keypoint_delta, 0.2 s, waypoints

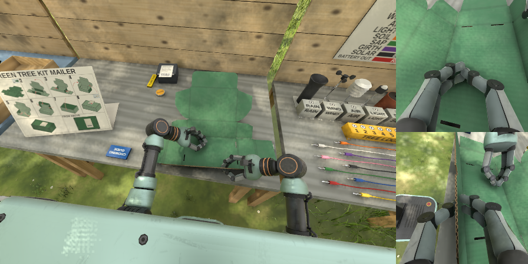R 111 600 233, -73 64 24, 9 -26 96, 0, tips 0 -11 145, 12 2 143, -12 4 144. L 23 635 369, 75 64 13, 4 14 -99, 0, tips 0 6 144, 12 -2 146, -12 -1 143. Base. Head 7 56. Camera 661, 0 83 56, 100 0 0

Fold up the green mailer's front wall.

R507503591496493422496513422t500522488i500487492m500491495 L499514499498504491498504500t500498500i500500499m500499503 B500500500 E499500
